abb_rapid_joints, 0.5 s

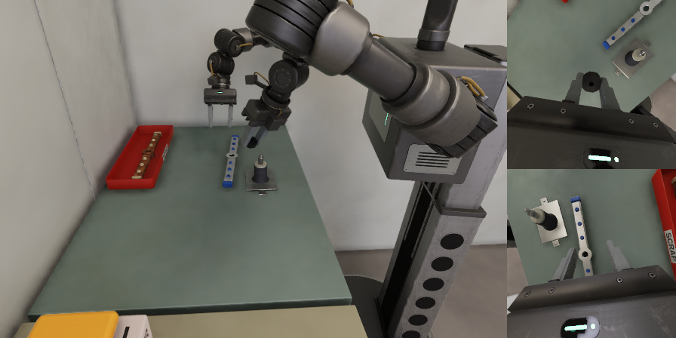R joints 101 31 -104 77 -63 32 -133, 607 -177 1001, -5 49 -87, 99 12 0, 55. L joints 122 20 -104 133 -68 -6 153, 465 95 1076, 42 -18 -89, -71 -67 -21, 30. Torso joints 729. Base. Camera 373 855 1442, 10 -85 -51, -99 -12 1
T_ROB_R: MoveAbsJ [100.6,31.0,-103.8,77.0,-62.6,32.4,-133.3], vmax, fine, tool0;
T_ROB_R: g_MoveTo 55.1;
T_ROB_L: MoveAbsJ [122.5,20.2,-104.0,132.7,-67.6,-6.3,153.5], vmax, fine, tool0;
T_ROB_L: g_MoveTo 30.2;
Set_torso [729.3];
Set_base [0.0,0.0,0.0];

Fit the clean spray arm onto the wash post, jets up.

T_ROB_R: MoveAbsJ [100.7,31.6,-103.4,78.2,-62.6,31.9,-132.7], vmax, fine, tool0;
T_ROB_L: MoveAbsJ [122.8,20.1,-103.8,133.4,-67.7,-6.3,154.3], vmax, fine, tool0;
T_ROB_L: g_MoveTo 0.0;
Set_base [-13.3,0.0,-0.3];
